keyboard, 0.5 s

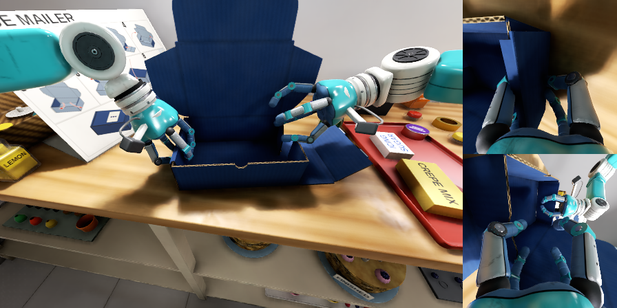R 100 171 298, -92 38 -5, -33 -72 62, 58, tips 0 -35 123, 36 0 124, 0 36 123, -35 0 124. L -103 246 274, 40 92 1, -60 27 -75, 15, tips 0 15 118, 13 0 119, 0 -13 119, -18 0 118. Base. Head 0 41. Camera 272, 0 66 75, 100 0 0

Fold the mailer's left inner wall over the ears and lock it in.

R> z2 L> a1 f2 j3 x15
